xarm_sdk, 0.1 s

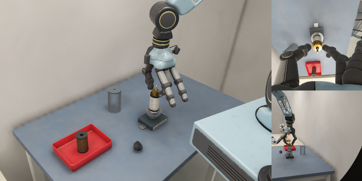R 472 149 963, 0 0 -100, -99 -12 0, 37, tips 0 -31 175, 30 124 157, 0 29 178, -30 125 157. Camera -181 629 1453, 73 -44 -53, -48 -87 5
arm.set_servo_cartesian([471.9, 148.7, 963.0, 180.0, -0.1, -83.0])
arm.set_gripper_position(204)
arm.move_thumb(0.0, -30.9, 175.5)
arm.move_index(30.3, 124.3, 157.3)
arm.move_middle(0.0, 29.0, 178.2)
arm.move_ring(-30.3, 124.7, 156.9)

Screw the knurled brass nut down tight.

arm.set_servo_cartesian([471.1, 149.2, 962.9, 180.0, -0.1, -84.0])
arm.set_gripper_position(161)
arm.move_thumb(0.0, -26.9, 175.5)
arm.move_index(30.3, 124.7, 157.6)
arm.move_middle(0.0, 24.0, 178.2)
arm.move_ring(-30.3, 124.7, 157.2)
